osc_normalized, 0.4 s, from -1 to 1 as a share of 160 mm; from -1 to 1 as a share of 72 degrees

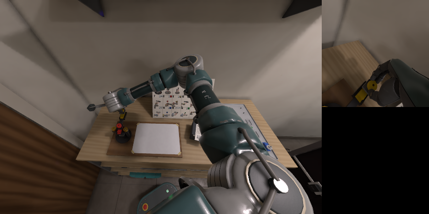R 597 -27 181, 8 -1 -100, 97 -21 8, 19, tips 14 30 124, 24 63 125, 6 64 125, -10 43 56, -22 41 51. Base. Head -29 50. Camera 121 -40 694, 56 -31 -77, -49 -87 0

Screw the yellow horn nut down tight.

[0.005, 0.008, -0.002, -0.001, -0.004, -0.453, 0.92, 0.006, 0.003, 0.005, 0.000, 0.000, 0.000, 0.000, 0.000, 0.000, 0.000, 0.000, 0.000, -0.004, 0.008, -0.005, 0.000, 0.000, 0.000, 0.000, 0.000]
